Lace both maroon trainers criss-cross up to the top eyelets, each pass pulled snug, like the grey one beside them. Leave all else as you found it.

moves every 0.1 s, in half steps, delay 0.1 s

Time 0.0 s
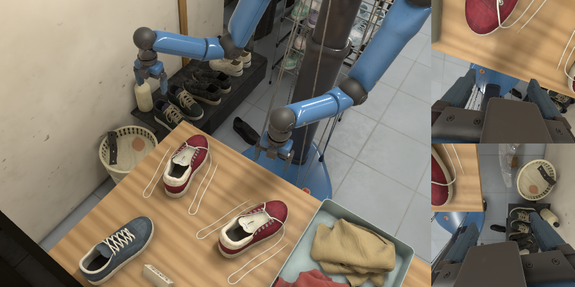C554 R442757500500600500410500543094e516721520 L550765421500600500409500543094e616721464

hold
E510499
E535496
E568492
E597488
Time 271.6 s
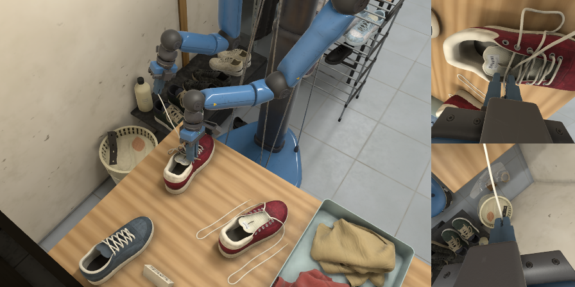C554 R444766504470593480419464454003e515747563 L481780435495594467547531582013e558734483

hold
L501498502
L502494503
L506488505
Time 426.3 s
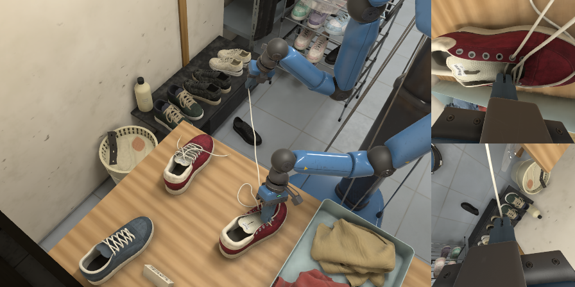C554 R534761509466593516406468484003e621752499 L544785377484589457585535540003e633741408

L518480490
L512486491
L505496496500500500500
hold
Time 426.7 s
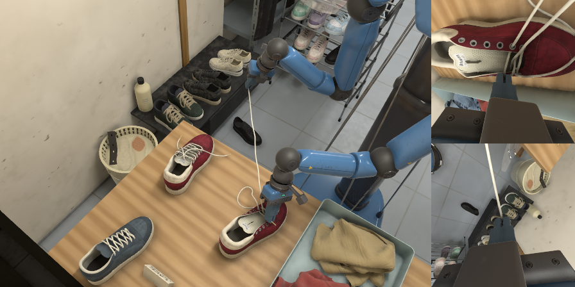C554 R534761509466593516406468484003e621752499 L547782376484589457585535540003e635741407

hold
hold
hold
hold
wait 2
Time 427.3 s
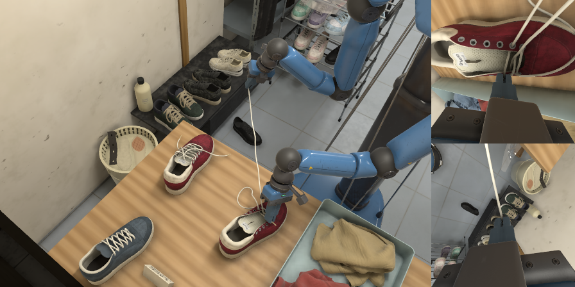C554 R534761509466593516406468484003e621752499 L547782376484589457585535540003e635741407

hold
L528482482491492499500
L556464461483482497500
L574454447483478497500
L586450435486476496500
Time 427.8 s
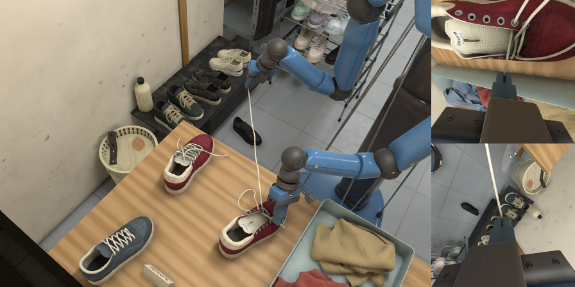C554 R534761509466593516406469484003e621752499 L555777370489586449582537544003e638743407

L589456426493480496500
L586464419500488496500
L582470414507492497500
R498500499 L581474413512496500500
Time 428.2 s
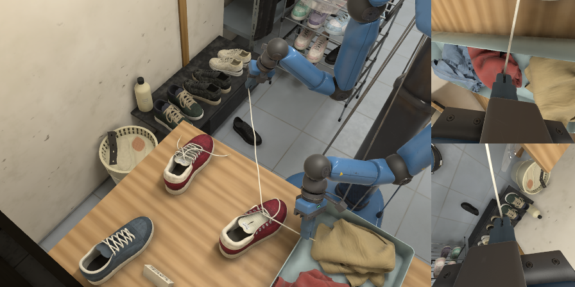C554 R534761509466593516406468484003e621752499 L574768354497584446577536553003e647746404

R483496494502496501500 L581474413511498502500
R462494486501490503500 L581474413508498502500
R436490478501484503500 L578474414507500504500
R416488473500480504500 L578476414506502506500
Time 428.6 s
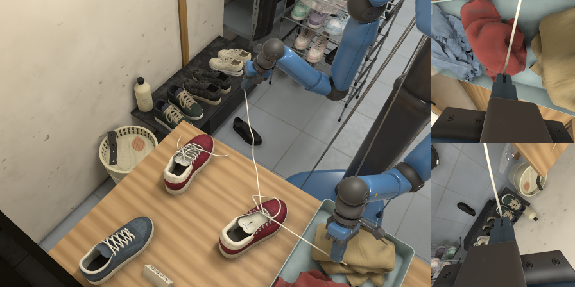C554 R526760507464592514408467477003e613752499 L594761332495589454575534557003e655748397

R402486469499476506500 L579476412504502505500
R397484466499474509500 L581474413501500505500
R393482464499472509500 L581472413499500506500
R395482465499474509500 L581474413497502505500
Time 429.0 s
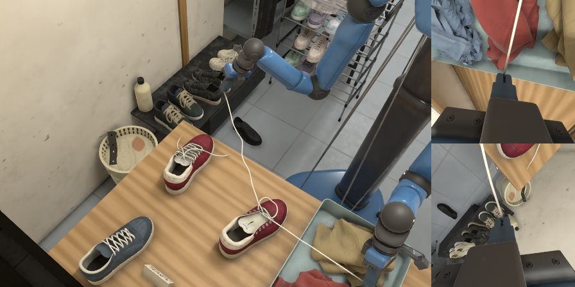C554 R506758500458591507415464463003e599750498 L609756315491589456574535557003e659748392

R404482470500476507500 L579474417494502506500
R416484473500478507500 L573478422494502506500
R434484478500484507500 L558484439496502502500
R450484486501488505500 L544492454497502501500
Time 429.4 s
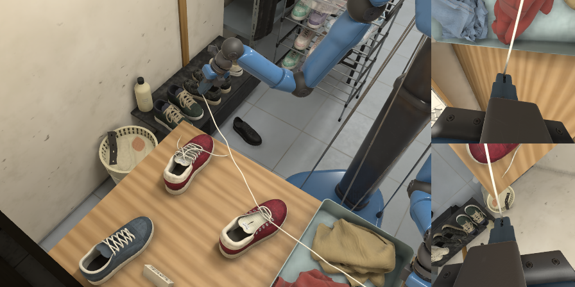C554 R486754494453588500424460448003e582746497 L626752298486588454573540555003e663747384

R460486492501492503500 L532498466499500502500
R468488495502494501500 L525500473
R480492498502496501500 L514500485
R496496500 L505500496500500500500
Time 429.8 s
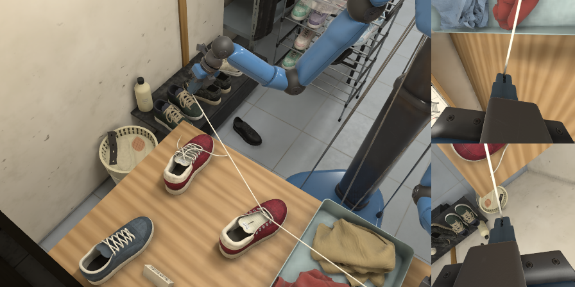C554 R478751491452588498428459443003e575742496 L632751291485587454573541554003e665745379

L503498499
R501498503
hold
hold
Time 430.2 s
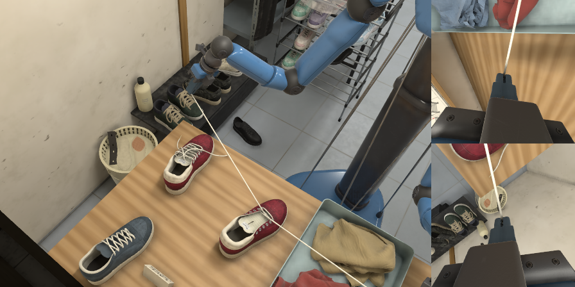C554 R478751491452588498429459443003e574742496 L633751291485587454573541554003e665745379

hold
hold
hold
R520494491493512500500 L495494520502488508500
R542488477482526499500 L486488546506476518500
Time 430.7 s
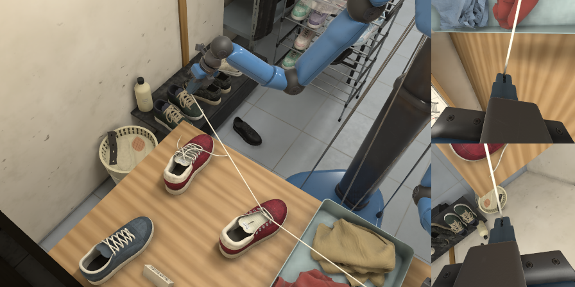C554 R478751491452588498428459444003e575742496 L632751291485587454572541555003e665746380

R568482457472540497500 L477484573508462529500
R588478439461552495500 L466480594515452537500
R594480426456558492500 L455480606519446542500
R591486415454558491500 L443484606522446544500
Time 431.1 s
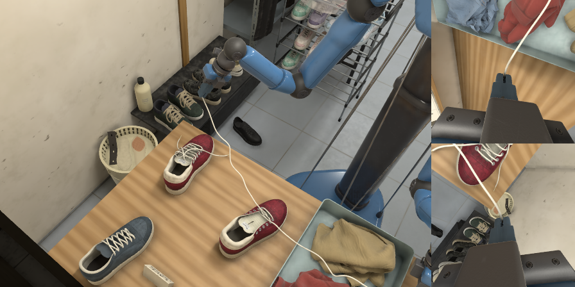C554 R491747482452587494416452475003e582745494 L627748305480587455547549574003e666748387

R584490404453556488500 L432488604525448543500
R578494398454552486500 L425492600527450540500
R576496394455550485500 L420496597530452539500
R574500393455552482500 L419500596533452539500
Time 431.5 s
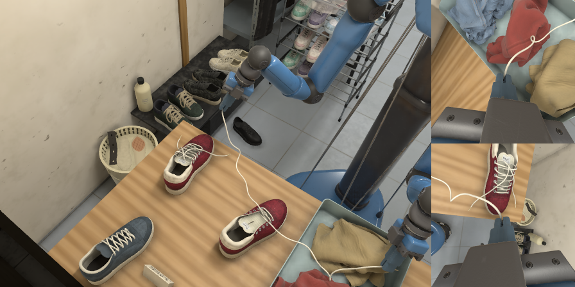C554 R512745459454587483414461534003e594749490 L611745330468586460492539592003e666750398

R569508397455554478500 L423510596539452535500
R564516406458556472500 L429524597547454531500
R558526416462560466500 L443546594556454523500
R551538423467566461500 L459570587565454516500
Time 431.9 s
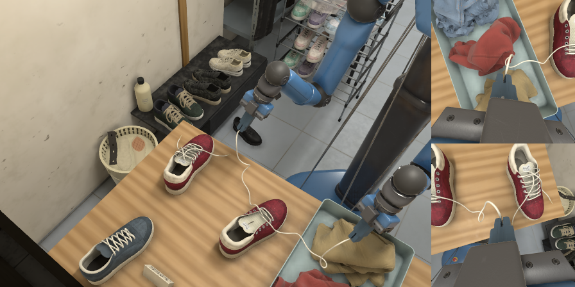C554 R525746440459587474430488570003e598749487 L597747349460587471457510590003e666751402

R543550433475570459500 L479592576571458510500
R537556443482572461500 L498602564572462504500
R531560449487578464500 L509600555570462500500
R524560449491580469500 L510590546564466499500
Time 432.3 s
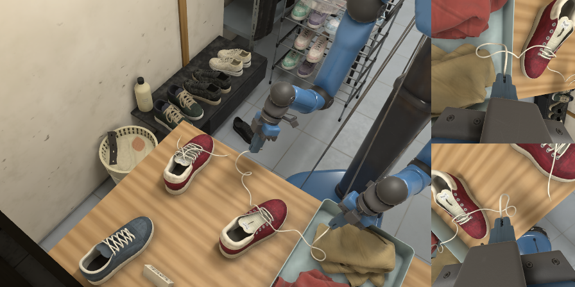C554 R535757425471593475476518596003e599749484 L592766365458590504431465564003e672751406

R513556447496580479500 L508566533548474498500
R504552447501580491500 L504542521530482497500
R496546441501578503500 L501520510
R490540435501576514500 L501506503504498500500
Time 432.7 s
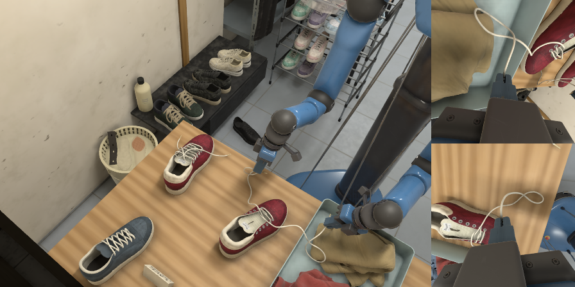C554 R538769414475596489539520590003e598747477 L594781373456585527420448532003e676752410

R485538432500572528500
R481534435497562536500
R483526447495546532500
R488518462494530525500
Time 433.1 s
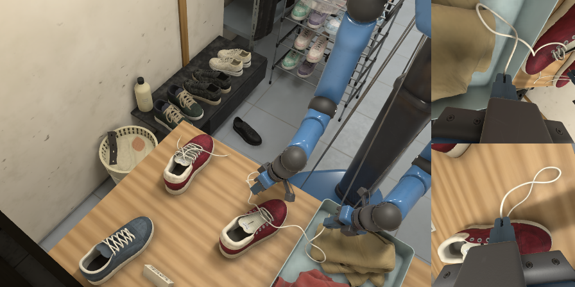C554 R535778399457590507575531559003e597743464 L594782373455585529420448530003e676752410

R494508482494514513500
R498502496497504505500
hold
hold
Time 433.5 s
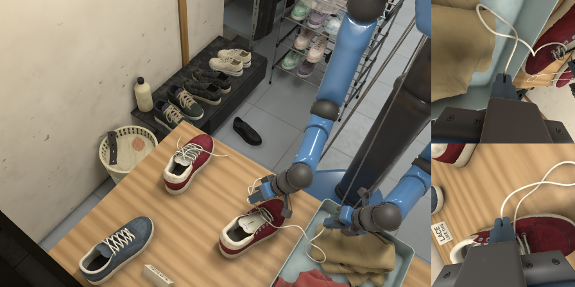C554 R533781394448585511578542547003e597741460 L594782373455585529420448530003e676752410

hold
hold
hold
hold
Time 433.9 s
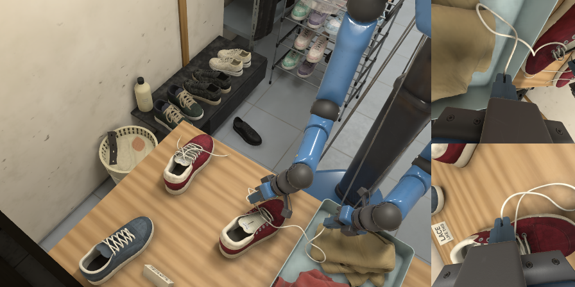C554 R533781394448585511578542547003e597741460 L594782373455585529420448530003e676752410

hold
hold
hold
hold
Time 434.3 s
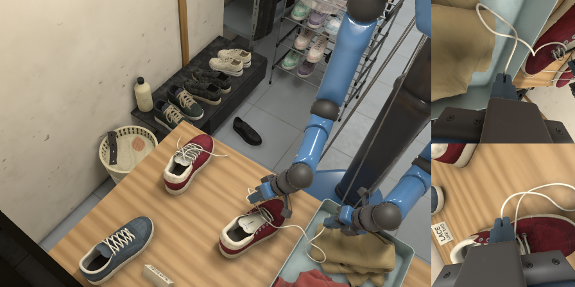C554 R533781394448585511578542547003e597741460 L594782373455585529420448530003e676752410

R502498501511504505500
R502496501520510510500
R502494501522512513500
R502494501524512515500
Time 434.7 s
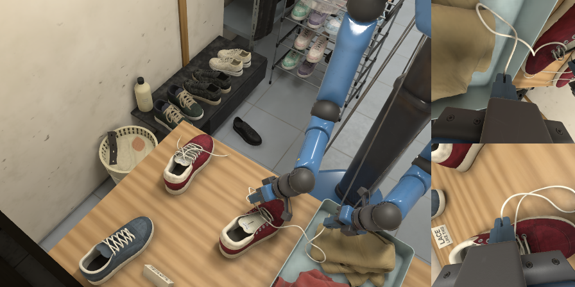C554 R533781394445582519578541547003e597739456 L594782373455585529420448530003e676752410

R504496500525510513500
R504496500525510513500
R503496499523512512500
R501496498521510512500
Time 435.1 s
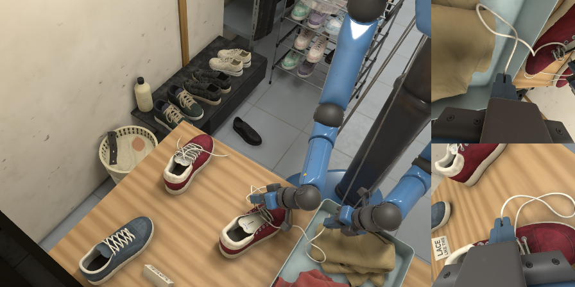C554 R534780394440570538578540548003e596733447 L594782373455585529420448530003e676752410

R501500498512506507500
R501504498
R499506497500500500500
R499506495
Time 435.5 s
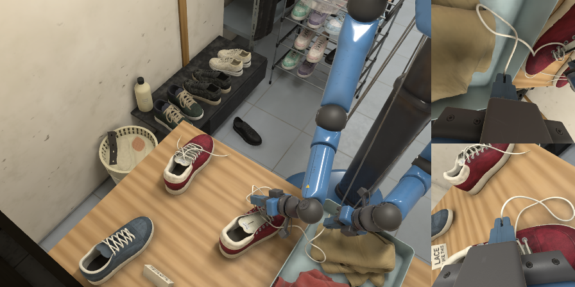C554 R534780394438562548578540548003e595728440 L594782373455585529420448530003e676752410

R501506494
R502506492497498498500
R501508491490494494500
R500508493485492491500
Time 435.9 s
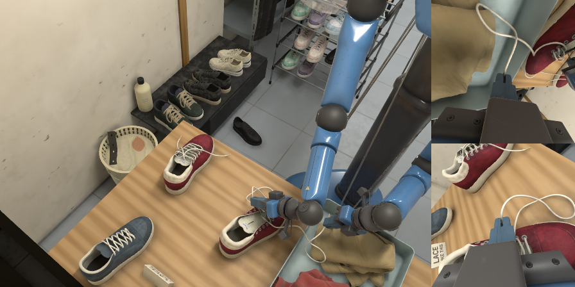C554 R534781393438563547578540548003e595726439 L594782373455585529420448530003e676752410

R500506496490494494500
R502506492
R502506489
R502504489498500499500
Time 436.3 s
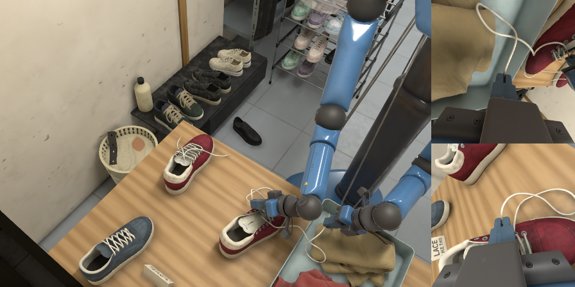C554 R534783391439569540578540549003e595729441 L594781374455585529420448530003e676752410

R501506494488494493500
R498506499478488487500
R498504503483490490500 L501498503
hold
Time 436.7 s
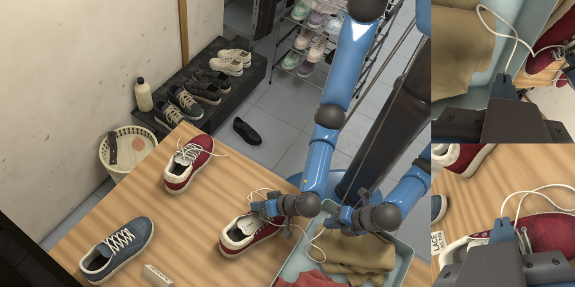C554 R534784389442575532578540549003e596732446 L594782373455585529420447530003e676752410

hold
hold
hold
hold
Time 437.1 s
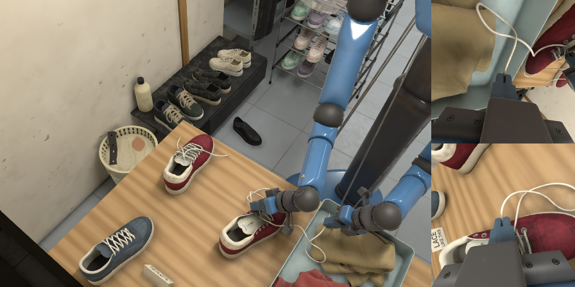C554 R534784390442576529577540549003e596734448 L594781373455585529420448530003e676752410

hold
hold
hold
R500500500500500500510
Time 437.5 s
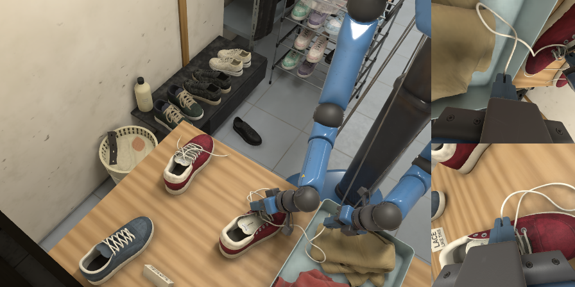C554 R534784390442576529577540549003e596734448 L594781373455585529420448530003e676752410

hold
hold
hold
hold
hold
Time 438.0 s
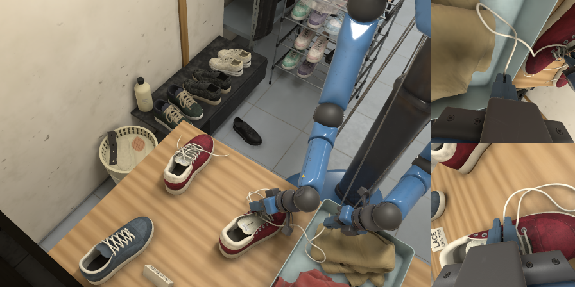C554 R534784390442576529577540549013e596734448 L594781373455585529420448530003e676752410

R502492504501500498500
R508472514501498494500
R512462531499488483500
R513464548497472466500
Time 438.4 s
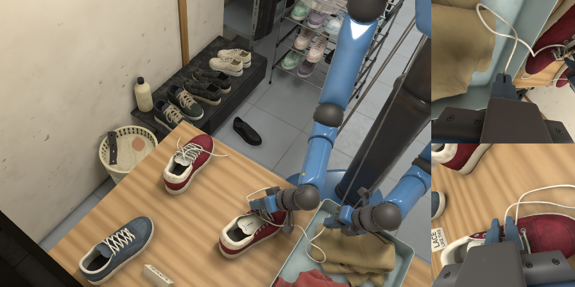C554 R535781391444577529578538550013e596735449 L594782373455585529420448530003e676752410

R514468562496460453500 L499498502498500499500
R512470568491448453500 L487488499495492490500
R513474571485436456500 L473478495491484480500
R514480569481430463500 L455466489483470471500
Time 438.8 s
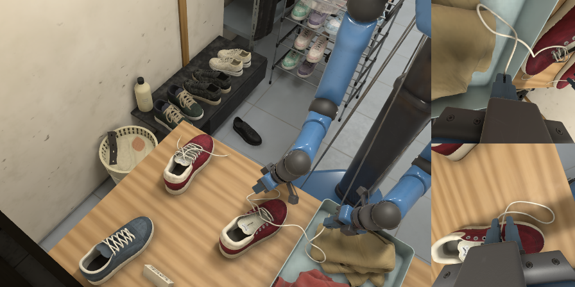C554 R538774403464593511569518570013e596743464 L593781373457586526418451529002e675752409

R517488569476428469500 L441456485476456467500
R521504569471426475500 L433462487475444471500
R524520568467428478500 L431476491476436478500
R526536565462438482500 L434492493475434487500
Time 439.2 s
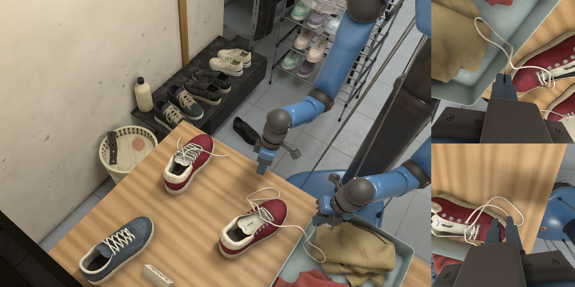C554 R542772419490597480527522594013e599749482 L581773370474597501404474506002e661750402

R527544556458450484500 L440506494476434493500
R522536541464466490500 L440518494476436497500
R515524525475480494500 L438526495473438502500
R508512510489492498500 L439530496470442507500
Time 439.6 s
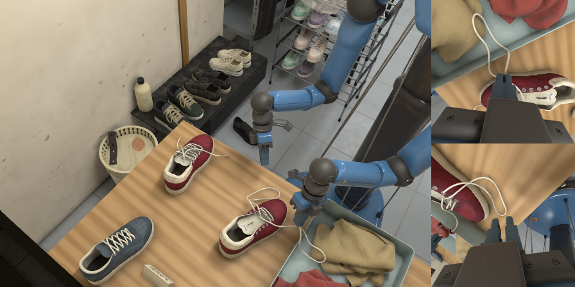C554 R547780431513587453495548588013e607751495 L566774369488596473410478462002e646746403

L443530498469450512500
R500500500500500500500 L457524497475464511500
L473516498483478508500
L488506500491490506500
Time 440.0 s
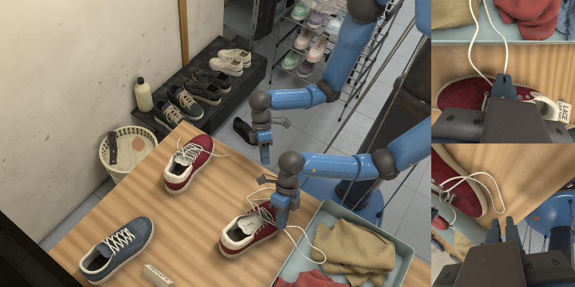C554 R548781432516585449492552585013e609751496 L554780369497587451430463439002e635741406

hold
hold
hold
hold
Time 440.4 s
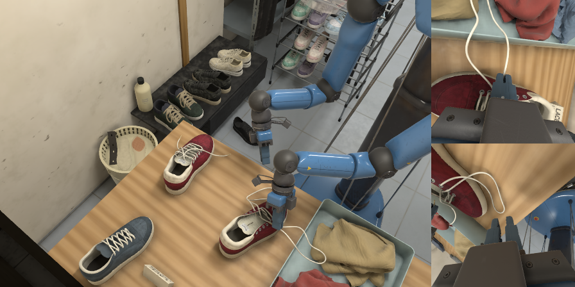C554 R548781432516585449492552585013e609751496 L553780369497585447434458437002e634741407

L500500500492496490500
L499498502485494482500
L501496503483492478500
L501496503483492478500
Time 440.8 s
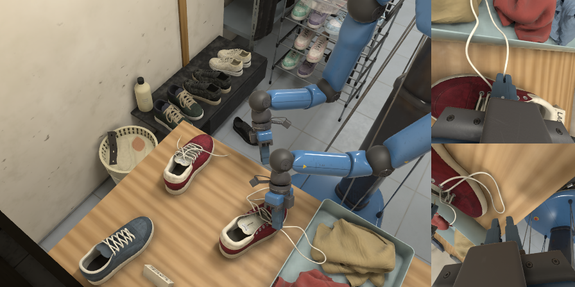C554 R548781432516585449492552585013e609751496 L553780369506581441433460438002e628737408

L500496504483492478500
L499496502483494478500
L498496503482494480500
L498496503484494481500
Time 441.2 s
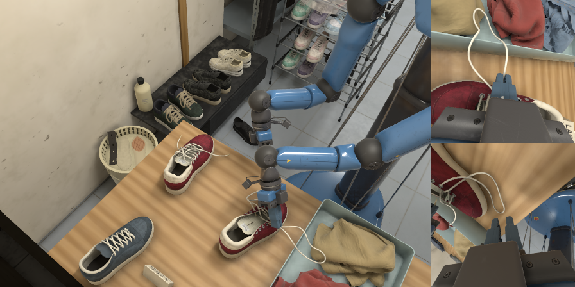C554 R548781432516585449492552585013e609751496 L553780369522570432429463439002e618730410

L499500502491496488500
L497504501498498496500
L496506500
L495506501
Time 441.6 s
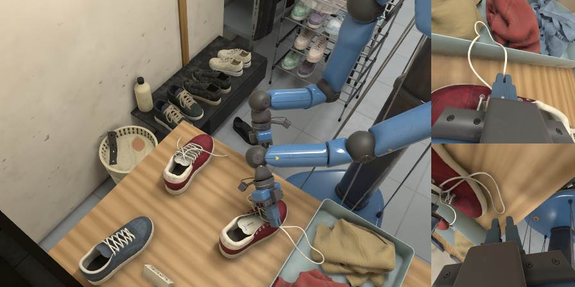C554 R548781432516585449492552585013e609751496 L552780370529563428428465440002e612725411

L495506504
L492506505502502501500
L492508502508506507500
L493508500513508513500
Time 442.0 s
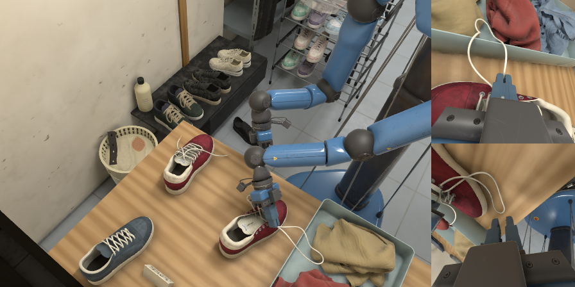C554 R548781432516585449492552585013e609751496 L551781370529564428428465440002e611724411

L496506502510506511500
L495504504
L492504505
L492506505502500501500
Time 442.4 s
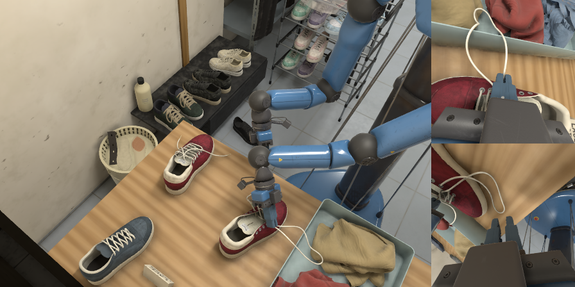C554 R548781432516585449492552585013e609751496 L549783371521570432428464441002e615727411

L495506501511506509500
L499506497517512518500
R503498499 L502504497512510514500
hold
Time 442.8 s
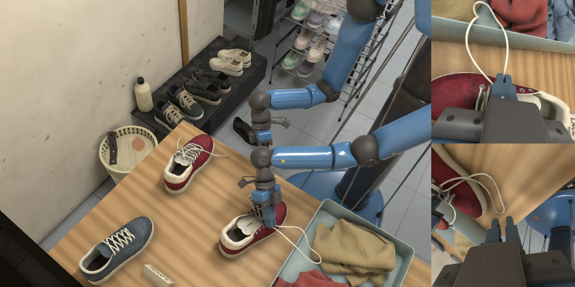C554 R548781432516585449492552585013e609751496 L548784371514576436428463441002e620731410

L498500499
hold
hold
hold
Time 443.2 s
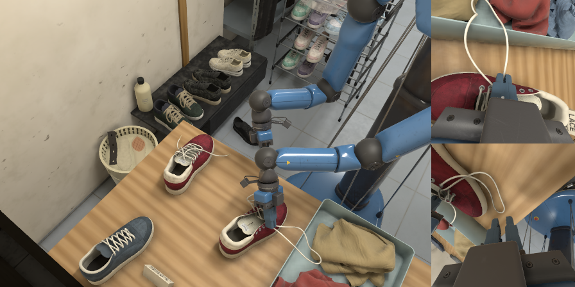C554 R548781432516585449492552585013e609751496 L548784371511577437428463442002e621733409

hold
hold
hold
hold
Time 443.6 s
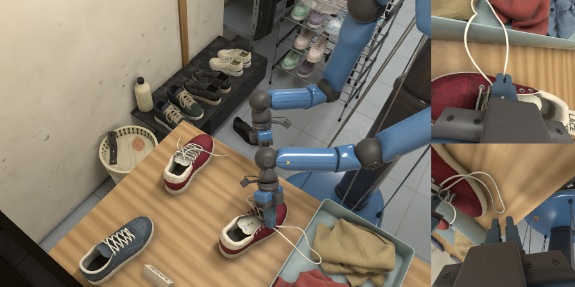C554 R548781432516585449492552585013e609751496 L548784371511577437428463442002e621733409

hold
hold
hold
hold
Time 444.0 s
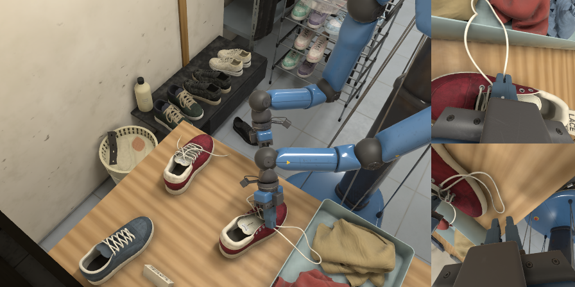C554 R548781432516585449492552585013e609751496 L548784371511577437428463442002e621733409

L500502500500500500510
hold
hold
hold
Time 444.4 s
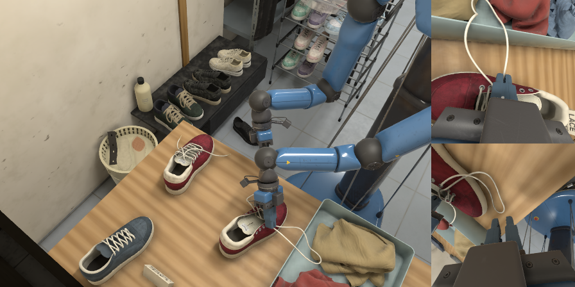C554 R548781432516585449492552585013e609751496 L548784371511577437428463442002e621733409

hold
hold
L502496501503500499500
L510480503505502499500
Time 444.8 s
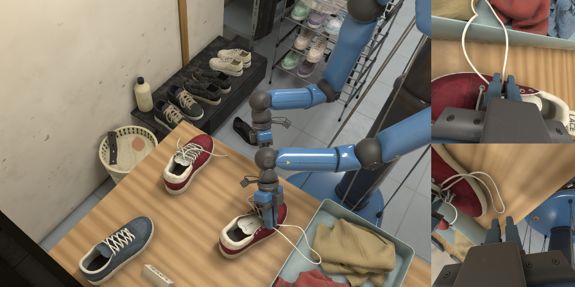C554 R548781432516585449492552585013e609751496 L548784371511577437428463442012e621733409

L523466505510506499500
L541464502524518496500
L555470498539530493500
L564472494545540495500
